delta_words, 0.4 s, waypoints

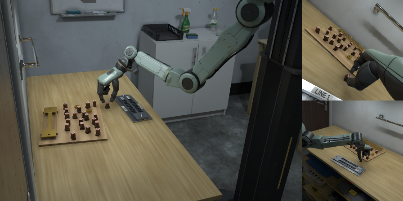R -189 726 1500, -6 100 -2, -92 -6 -39, 11, tips 19 35 149, 21 77 150, 8 52 90, -13 48 79. Base. Camera 774, 2 43 90, 100 -4 0

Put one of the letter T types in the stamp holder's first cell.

R down 15 tipaway 0 close 1t500500500i500500500m500500500r500500500 B500500500
